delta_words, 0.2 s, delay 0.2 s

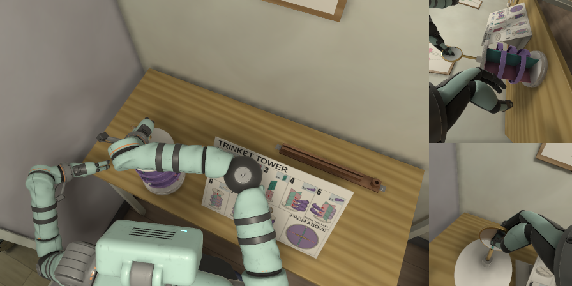R -275 865 488, -35 87 34, 59 -7 80, 2, tips 14 30 104, 21 43 106, 6 45 105. L -464 1051 459, 20 82 54, -95 29 -9, 26, tips 13 -20 105, 20 -58 106, 5 -59 105. Base. Camera 1222, -6 89 45, 100 6 0

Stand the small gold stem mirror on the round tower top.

R down 10 near 1 close 2t506528486i494484492m498488493 L right 0 close 1t500500500m501500500 B500500500
